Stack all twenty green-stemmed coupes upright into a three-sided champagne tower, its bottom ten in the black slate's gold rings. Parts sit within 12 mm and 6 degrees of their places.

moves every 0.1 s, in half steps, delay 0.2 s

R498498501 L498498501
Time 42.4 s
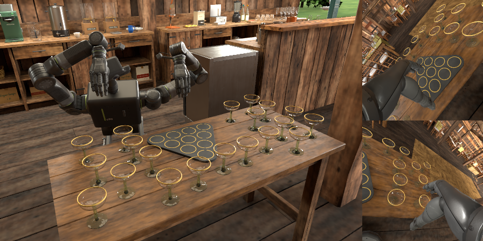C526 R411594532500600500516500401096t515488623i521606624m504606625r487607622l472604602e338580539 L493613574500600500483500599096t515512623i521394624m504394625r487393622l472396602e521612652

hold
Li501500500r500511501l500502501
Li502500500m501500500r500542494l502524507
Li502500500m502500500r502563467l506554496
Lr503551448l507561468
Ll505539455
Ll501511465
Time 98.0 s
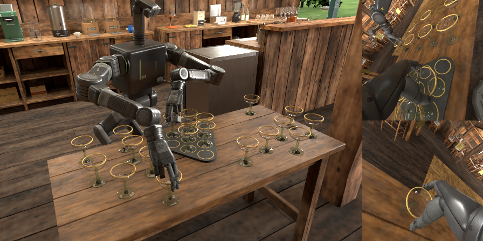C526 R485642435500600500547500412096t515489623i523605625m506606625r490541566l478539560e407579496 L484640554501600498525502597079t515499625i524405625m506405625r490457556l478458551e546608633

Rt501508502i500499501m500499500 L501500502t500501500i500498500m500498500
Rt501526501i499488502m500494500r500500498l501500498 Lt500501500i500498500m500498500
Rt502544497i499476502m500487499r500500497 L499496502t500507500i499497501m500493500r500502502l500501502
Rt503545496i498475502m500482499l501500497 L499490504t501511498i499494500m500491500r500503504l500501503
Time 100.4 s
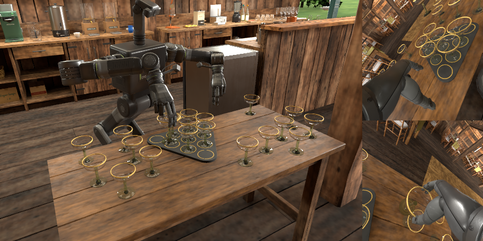C526 R483607483501600500543499410079t515502625i523597625m506595626r490543556l478542551e393564499 L544630591500600500504500600096t516512623i523399626m506394625r490460566l479461560e551596692

R498494613502502501500 L598504558500488500500
R496498613 L598504560502488501500
R497502603502504501500 L596502560501490498500
R498506591e552474506 L598502560501490498500e490486522
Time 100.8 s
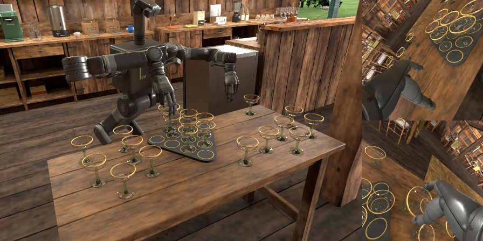C526 R483605505500600500542500409079t515502625i523597625m506595626r490543556l478542551e398561499 L563631603500600499496500600096t516512623i523399626m506394625r490460566l479461560e547593702

R499508570 L598502560500488500500e494488515
R498508553 L594502557500488500500e498492506
R497506534500502500500 L584504550501490498500
R496502522 L569504542501490498500
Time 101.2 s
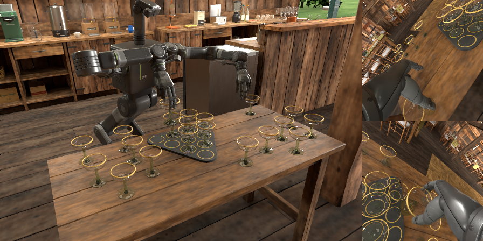C526 R482607523500600500540500408079t515502625i523597625m506595626r490543556l478542551e408556500 L583632615500600500488500599096t516512623i523399626m506394625r490460566l479461560e545591706

R497500510 L550506530500490500500
L533508522500492500500
L520508512501494498500
L511506507
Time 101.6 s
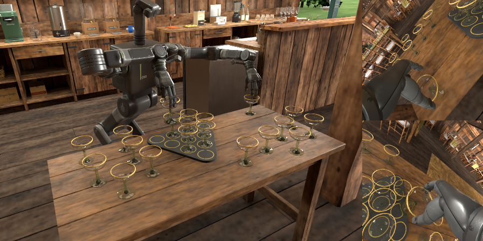C526 R482608529500600500539500408079t515502625i523597625m506595626r490543556l478542551e412555500 L598634624499600500481500598096t516512623i523399626m506394625r490460566l479461560e545591706

L503504503
hold
Rt505543494m499480498
hold
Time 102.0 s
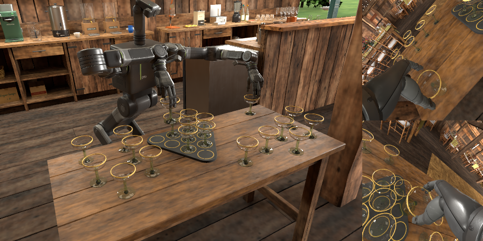C526 R482608529500600500539500408079t515502625i523597625m506595626r490543556l478542551e412555500 L601635626500600500479500598096t516512623i523399626m506394625r490460566l479461560e546591706

hold
hold
hold
R494500498 L494494498
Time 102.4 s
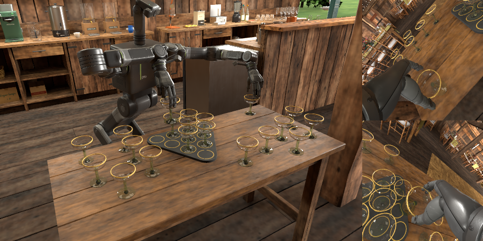C526 R482608529500600500539500408079t516502625i523597625m506594626r490543556l478542551e412555500 L601636626500600500479500598096t516512623i523399626m506394625r490460566l479461560e546591706

hold
Rt502543494i499474501
L498498499
hold
hold
